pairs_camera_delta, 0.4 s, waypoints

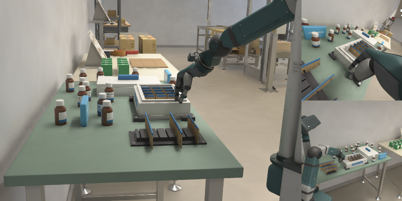R 98 -7 1197, -29 95 12, -41 -24 88, 3, tips 15 33 124, 15 60 126, 7 43 74. Base. Camera 393, 2 -97 -26

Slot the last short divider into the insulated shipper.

position x=-1 y=+0 z=-1 rotation rx=-0.1 ry=-0.3 rz=+0.0 grip=-1 thumb thumb_x=+0 thumb_y=+0 thumb_z=+0 index index_x=+0 index_y=+1 index_z=+0 middle middle_x=+0 middle_y=+0 middle_z=+0 | base forward=+76 left=+6 turn_left=+8.9
